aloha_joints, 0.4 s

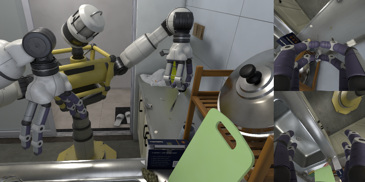R joints 118 42 -77 98 -66 115 128, 614 -308 193, 0 0 -100, -45 90 0, 202, tips 29 -117 235, 29 116 235, -29 116 235, -29 -116 235. L joints 148 37 -120 90 128 -85 -28, 711 284 236, 19 -12 -97, -28 94 -17, 0, tips 29 13 210, 29 -10 210, -29 -13 211, -29 13 211. Torso joints 326. Camera 1271 -436 678, -69 55 -46, 61 79 3
[2.584, 0.639, -2.087, 1.577, 2.242, -1.479, -0.484, 0.00, 0.029, 0.013, 0.210, 0.029, -0.010, 0.210, -0.029, -0.013, 0.211, -0.029, 0.013, 0.211, 2.056, 0.733, -1.336, 1.718, -1.148, 2.013, 2.228, 1.00, 0.029, -0.117, 0.235, 0.029, 0.116, 0.235, -0.029, 0.116, 0.235, -0.029, -0.116, 0.235, 0.326]

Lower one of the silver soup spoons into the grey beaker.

[2.605, 0.603, -2.084, 1.630, 2.105, -1.395, -0.141, 0.00, 0.029, 0.011, 0.209, 0.029, -0.008, 0.209, -0.029, -0.009, 0.209, -0.029, 0.010, 0.209, 2.054, 0.734, -1.337, 1.720, -1.150, 2.011, 2.228, 1.00, 0.029, -0.117, 0.235, 0.029, 0.116, 0.235, -0.029, 0.116, 0.235, -0.029, -0.116, 0.235, 0.327]
